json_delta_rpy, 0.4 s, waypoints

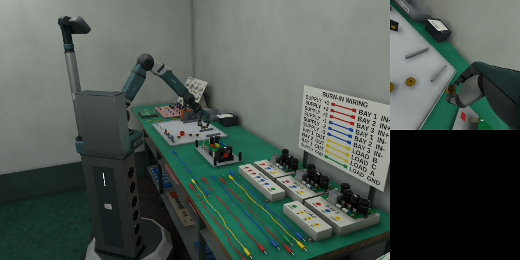R 448 -392 904, 0 0 -100, 68 -73 0, 10, tips 15 29 124, 15 63 125, 7 45 63. Base. Camera -1328 -916 1527, 90 30 -33, 31 -95 -3

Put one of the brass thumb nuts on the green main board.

{"arm": {"position": {"x": -75.3, "y": -84.8, "z": 0.0}, "rotation": {"roll": -0.3, "pitch": 0.2, "yaw": -10.9}, "grip": 0.00, "thumb": {"thumb_x": 0.5, "thumb_y": 7.7, "thumb_z": -1.9}, "index": {"index_x": 1.0, "index_y": -6.8, "index_z": -1.8}, "middle": {"middle_x": 0.0, "middle_y": 0.0, "middle_z": -0.1}}}
